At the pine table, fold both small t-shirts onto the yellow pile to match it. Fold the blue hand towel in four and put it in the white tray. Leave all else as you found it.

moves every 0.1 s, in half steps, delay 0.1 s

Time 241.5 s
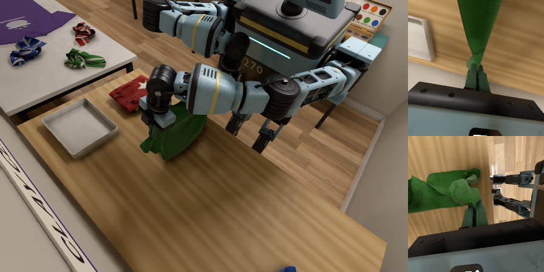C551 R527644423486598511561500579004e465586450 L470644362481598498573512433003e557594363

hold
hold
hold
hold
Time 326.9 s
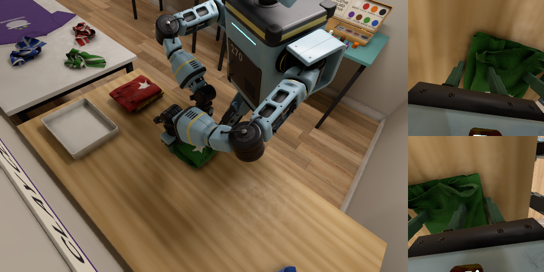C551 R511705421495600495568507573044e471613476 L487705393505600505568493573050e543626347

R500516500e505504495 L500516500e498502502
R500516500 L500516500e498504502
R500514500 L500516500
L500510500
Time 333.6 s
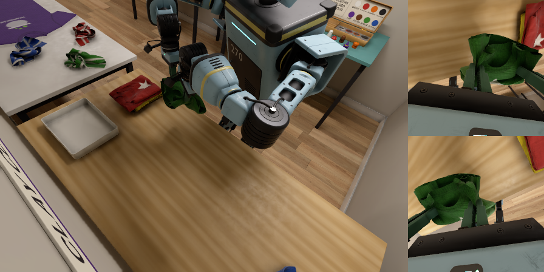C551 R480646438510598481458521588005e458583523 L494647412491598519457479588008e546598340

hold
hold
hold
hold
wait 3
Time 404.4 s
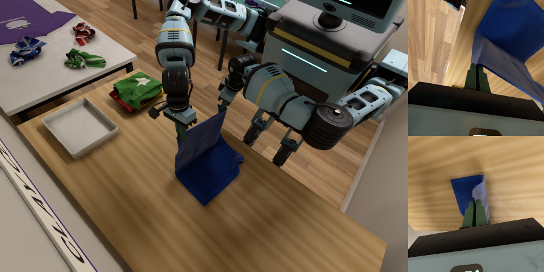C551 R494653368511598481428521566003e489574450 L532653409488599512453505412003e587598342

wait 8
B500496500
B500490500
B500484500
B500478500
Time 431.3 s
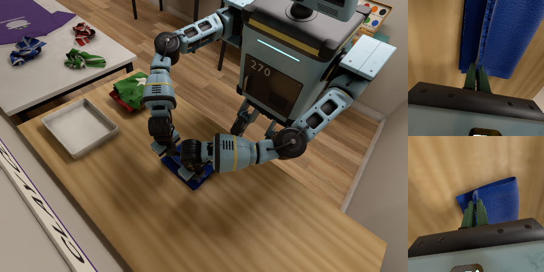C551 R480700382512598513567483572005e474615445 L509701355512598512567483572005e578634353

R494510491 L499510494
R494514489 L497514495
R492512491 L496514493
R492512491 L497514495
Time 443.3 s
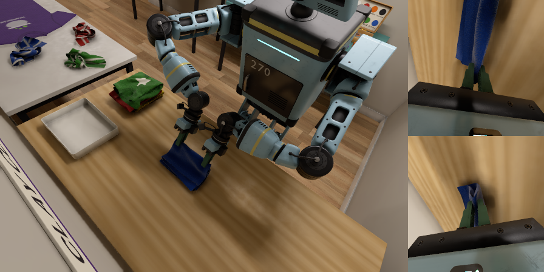C551 R488690389467587464559549564009e465605461 L517691364467587465560549564010e598637339

R474456475 L476458474
R472458471498500502500 L474458471
R472462471 L473460469
R471460469 L473460469
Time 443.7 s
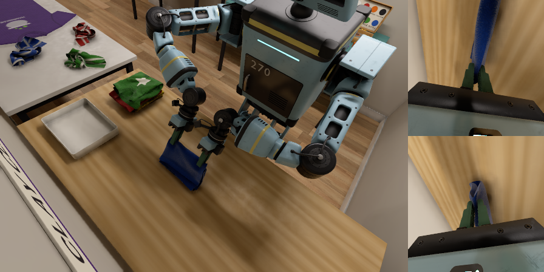C551 R483681383466587463559550564009e465599461 L511682358466587464560549563010e596632338

R471460469 L474460471
R472460471 L474460471
R474460471e505472493 L471460469
R472458471 L471460469
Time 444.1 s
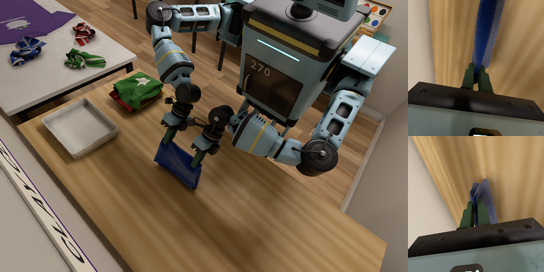C551 R477673376466587463559550564009e466594460 L505673352467587464560549564010e593626337

R472458471 L474458471498500502500
R472458471 L474456473
R474454471 L474452471
R474452471 L474452471
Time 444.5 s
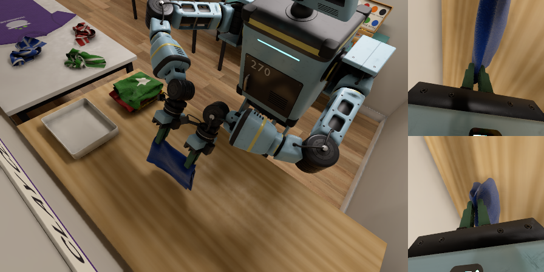C551 R471663370466587463559550563009e467589459 L499664345466587464559550563010e590621337

R474454473 L474454471
R474458475 L476458474
R484472483 L484474483
hold
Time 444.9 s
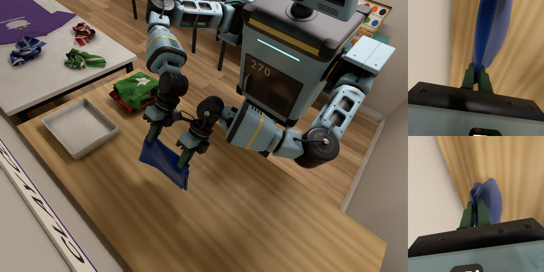C551 R466655365466587463559550564009e468586457 L495656340466587464559550563010e587616338

hold
hold
hold
hold
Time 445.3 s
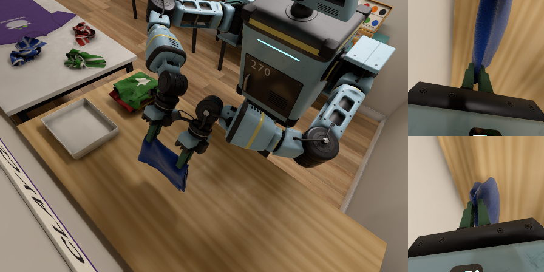C551 R466654365466587463559550564009e468586457 L495655340466587464559550563010e587616338

R498502500
hold
hold
hold
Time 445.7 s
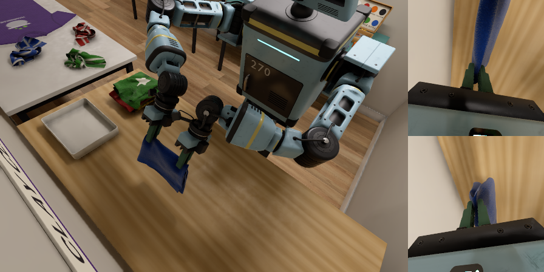C551 R466655365466587463559550564009e468586457 L495656340466587464559550563010e587616338

hold
hold
hold
hold
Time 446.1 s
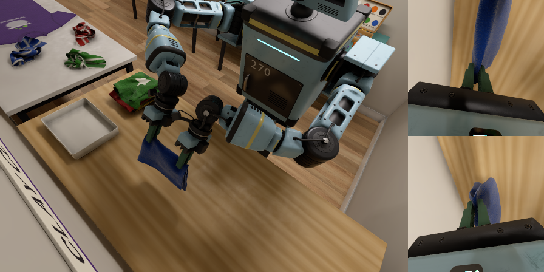C551 R466655365466587463559550564009e468586457 L495656340466587464559550563010e587616338

hold
hold
hold
hold
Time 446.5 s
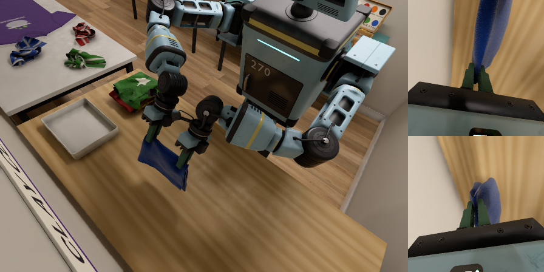C551 R466655365466587463559550564009e468586457 L495656340466587464559550563010e587616338

hold
hold
hold
hold
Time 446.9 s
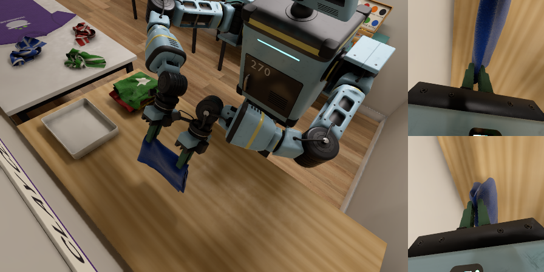C551 R466655365466587463559550564009e468586457 L495656340466587464559550563010e587616338

hold
hold
hold
hold
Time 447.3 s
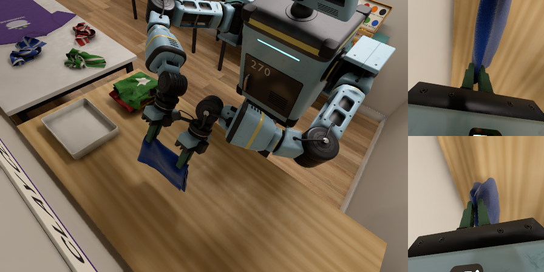C551 R466655365466587463559550564009e468586457 L495656340466587464559550563010e587616338

hold
hold
hold
hold
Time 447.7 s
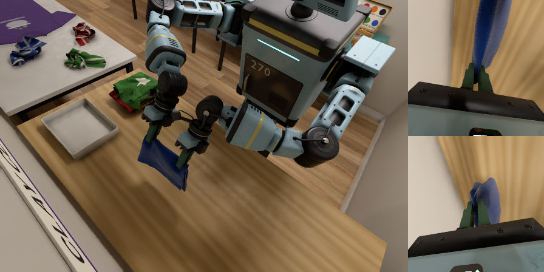C551 R466655365466587463559550564009e468586457 L495656340466587464559550563010e587616338

hold
hold
hold
hold
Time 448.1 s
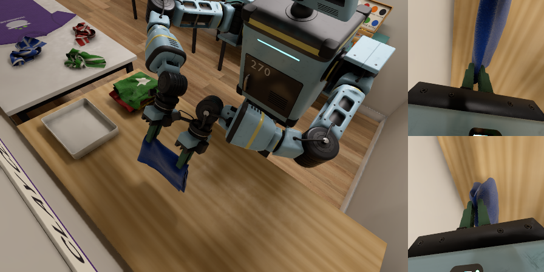C551 R466655365466587463559550564009e468586457 L495656340466587464559550563010e587616338

B500498500
B500495500
R498500502 B500492500
B501489500
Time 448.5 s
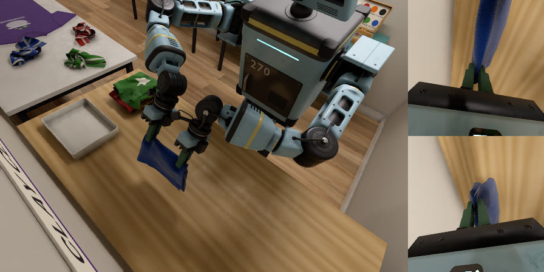C551 R465655366466587463559550564009e466586458 L493656341466587464559550563010e585616339

B501486500
B501483500
B501481500
L500498502 B501478500
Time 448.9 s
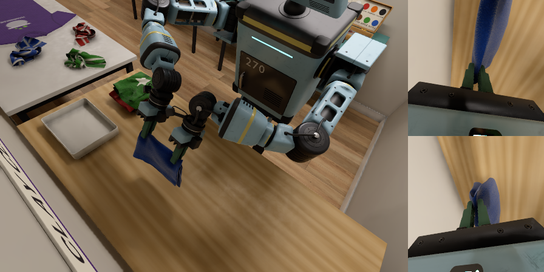C551 R459655371466587463559550564009e461586463 L488656346466587464559550563010e580616343

B501476500
B501474500
B501472499
B501469499
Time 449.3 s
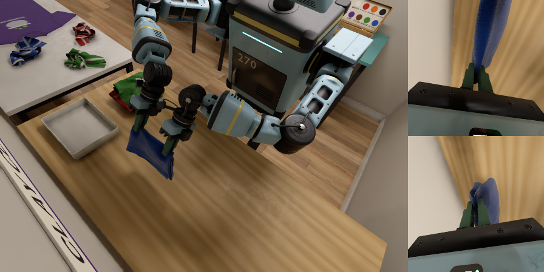C551 R451655378466587463559550563009e453586470 L480655353466587464559550563010e572616351

B502467500
B502466500
B502465500
B501463500
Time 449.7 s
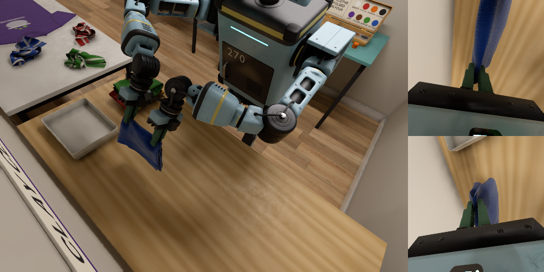C551 R439655388466587463559550563009e441586480 L468655363466587464559550563010e560616360

B501462500
B502461499
B502461499
B502460500
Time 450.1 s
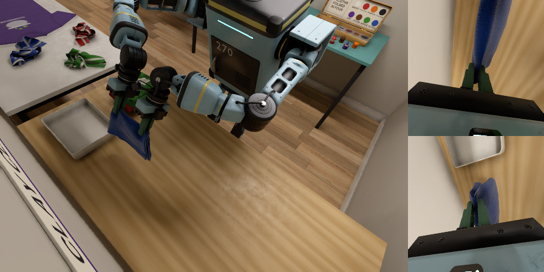C551 R427655399466587463559550563009e429586491 L455655374466587464559550563010e547616371

B502460500
B502460500
B502460500
B502460500
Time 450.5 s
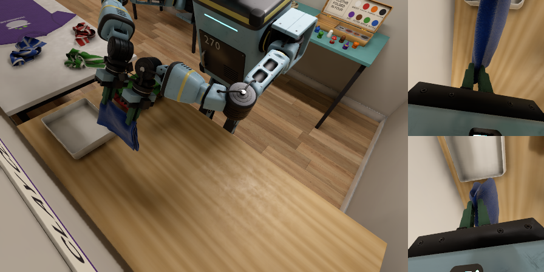C551 R413655410466587463559550563009e415586502 L442655385466587464559550563010e534616382

B502461499
R500500500 B502462499
B501463500
B501464500
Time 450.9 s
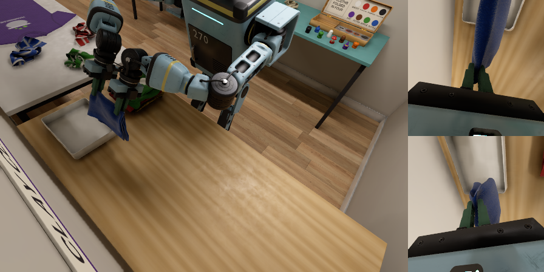C551 R399655422466587463559550563009e403586513 L428656397466587464559550563010e522616393

B502465500
B502467500
B501469500
B501471499
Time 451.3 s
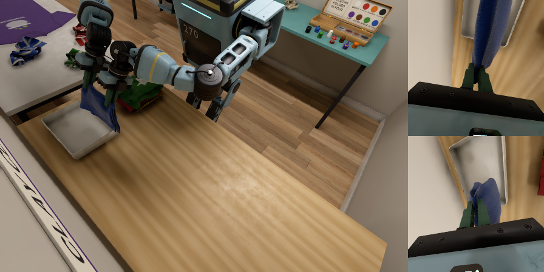C551 R390655430466587463559550563009e392586522 L418656405466587464559550563010e511616402

B501473500
B501475500
B501478500
B501480500
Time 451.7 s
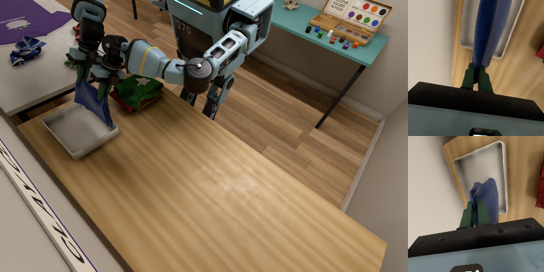C551 R381655438466587463559550563009e384586530 L410655413466587464559550563010e502616409

B501483500
B501486500
B501488500
B500491500
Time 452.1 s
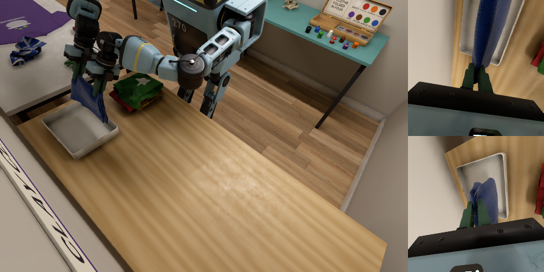C551 R377655442466587463559550563009e379586534 L405655417466587464559550563010e497616414

B500494500
hold
hold
hold
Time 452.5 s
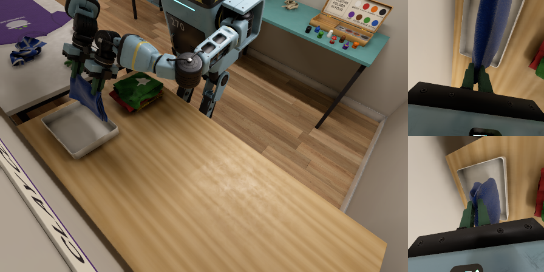C551 R375655443466587463559550563009e378586535 L404655418466587464559550563010e496616415

hold
hold
R500500500500500500500
R500500500
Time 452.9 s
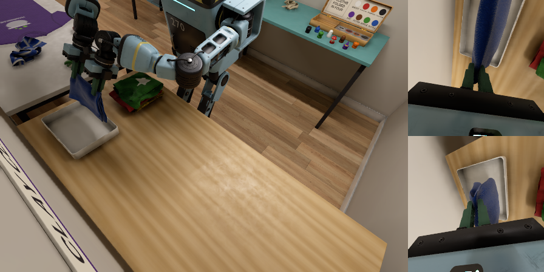C551 R376655443466587464559550563009e378586535 L404655418466587464559550563010e496616415

hold
L500500500
hold
hold
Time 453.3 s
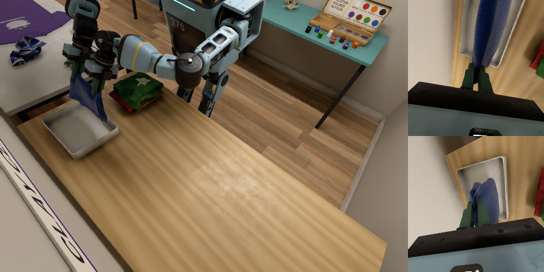C551 R376655443466587464559550563009e378586535 L404655418466587464559550563010e496616415

hold
hold
hold
hold
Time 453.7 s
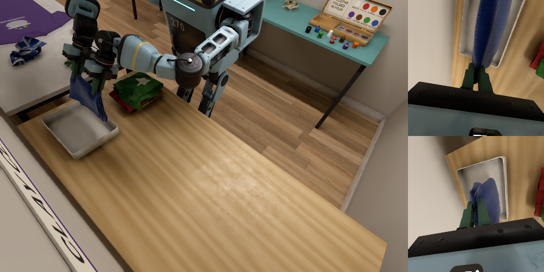C551 R376655443466587464559550563009e378586535 L404656418466587464559550563010e496616415

hold
hold
hold
hold
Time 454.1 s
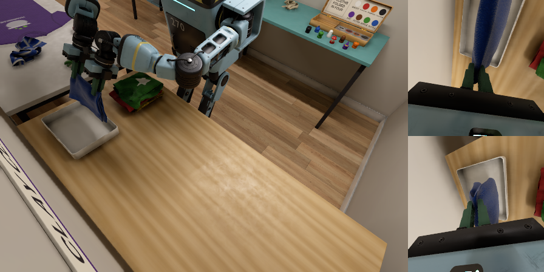C551 R376655443466587464559550563009e378586535 L404655418466587464559550563010e496616415

hold
hold
hold
hold
hold
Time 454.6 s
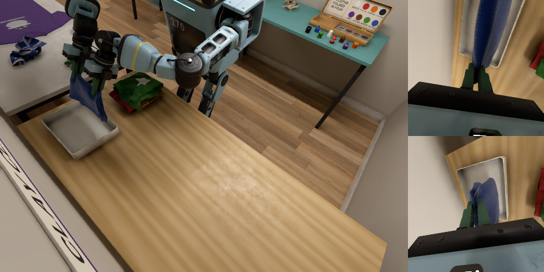C551 R376655443466587464559550563009e378586535 L404655418466587464559550563010e496616415

R482502483498500502500 L482502483498500502500
R462506465495500505500 L462506465496500503500
R454510456495500505500 L454508456495500505500
R452508457495500505500 L454508456493500506500
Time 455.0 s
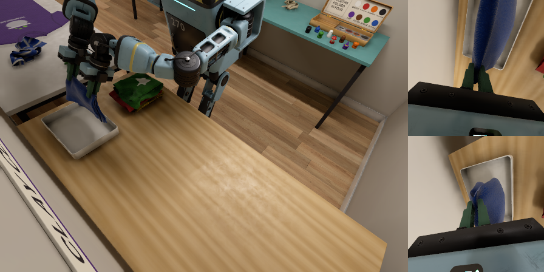C551 R369656437464585462558552562009e379589531 L398657412464586462559552562010e493616417

R455506458495500505500 L456506456493498506500
R457506460493500506500 L457506460495500505500
R465510466 L464508464495500505500
R472514471495500505500 L472512471495500505500
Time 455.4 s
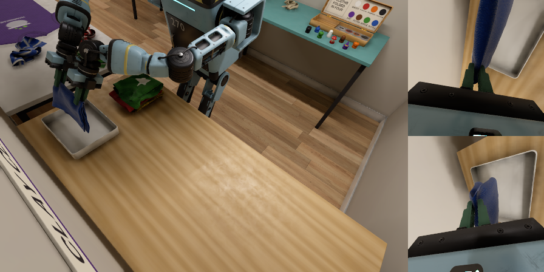C551 R360658428462583460557555561009e382593525 L389659404462583459557556561010e487615422

R476514474495500505500 L476514474495500505500
R479516476495500505500 L477516476495500505500
R477514476495500503500 L477516476
R477516476496500503500 L477516476496500503500
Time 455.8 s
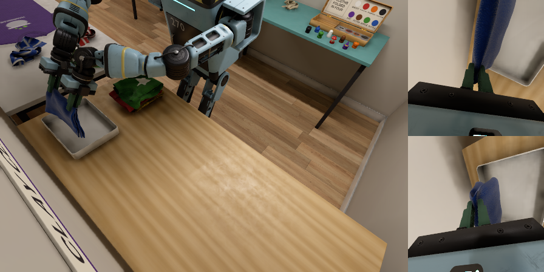C551 R355661423460581457555559559009e384597521 L384662398460581457555559559010e483616427

R477514476495500505500 L476516474495500505500
R479518478 L479516476
R484518483 L487518484496500503500
R492520491 L492518491
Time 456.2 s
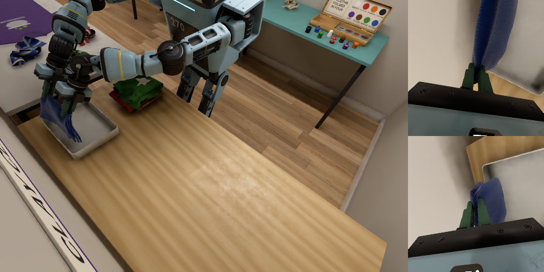C551 R351665418458579456554561558009e387602516 L380665394458579456554561558010e478616433

R495520495 L495522495
R495520497 L495520495
R495520497 L495520495
R497518495498500502500 L495518497
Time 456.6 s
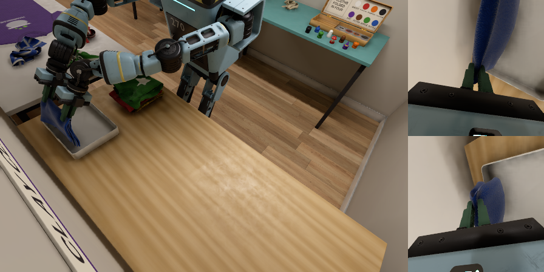C551 R350669418458579456554561558009e389605514 L379670393458579455554561557010e476617438

R497512496 L497512496
L500504498
hold
hold
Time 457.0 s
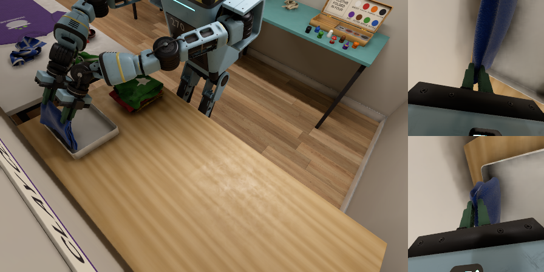C551 R350671417458579455554562558009e389606514 L379672392458579455554562557010e475617440

hold
hold
hold
hold
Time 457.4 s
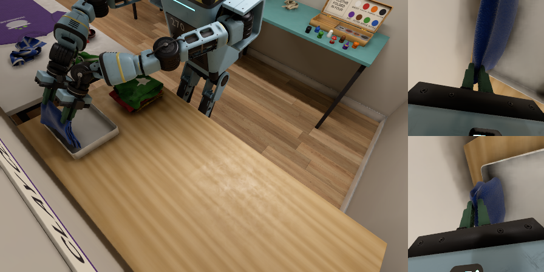C551 R350671417458579455554562558009e389606514 L379672392458579455554561557010e475617440

hold
hold
hold
hold
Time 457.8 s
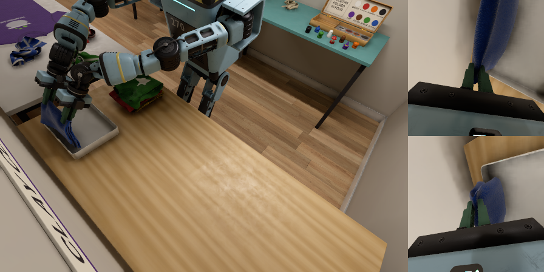C551 R350671417458579455554562558009e389606514 L379672392458579455554561557010e475617440

hold
hold
hold
hold
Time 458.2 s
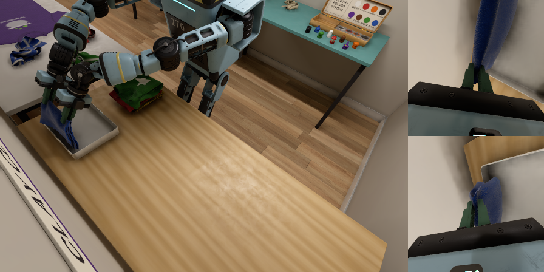C551 R350671417458579455554562558009e389606514 L379672392458579455554561557010e475617440

hold
hold
hold
hold
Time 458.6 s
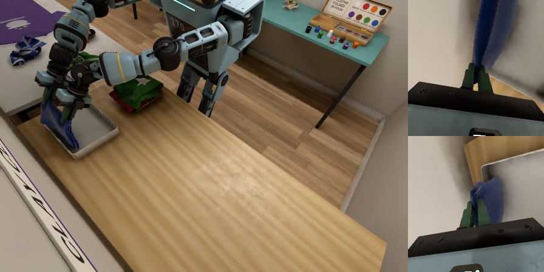C551 R350671417458579455554562558009e389606514 L379672392458579455554561557010e475617440

hold
hold
hold
hold
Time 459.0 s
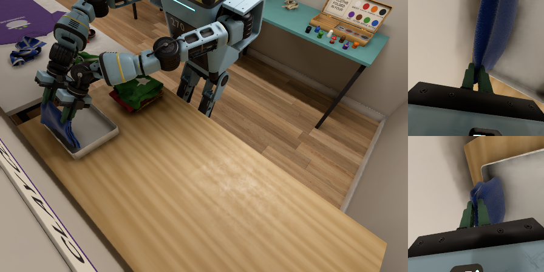C551 R350671417458579455554562558009e389606514 L379672392458579455554561557010e475617440

hold
hold
hold
hold
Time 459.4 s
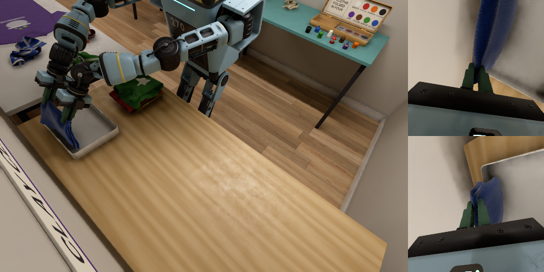C551 R350671417458579455554562558009e389606514 L379672392458579455554561557010e475617440

hold
hold
hold
hold
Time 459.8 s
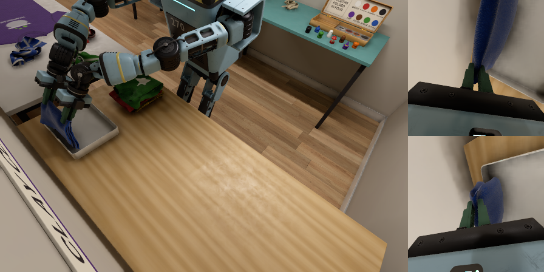C551 R350671417458579455554562558009e389606514 L379672392458579455554561557010e475617440

hold
hold
hold
hold
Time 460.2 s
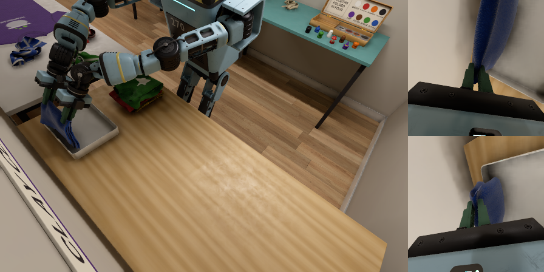C551 R350671417458579455554562558009e389606514 L379672392458579455554561557010e475617440

hold
hold
R500508500 L500506500
R500514500 L500514500
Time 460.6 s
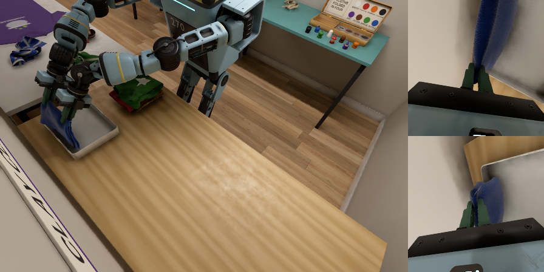C551 R350671417458579455554562558009e389606514 L379672392458579455554562557010e475617440

R500518502 L500518500
R500516502 L500516502
R506516507 L506516507
R510514510 L510516510
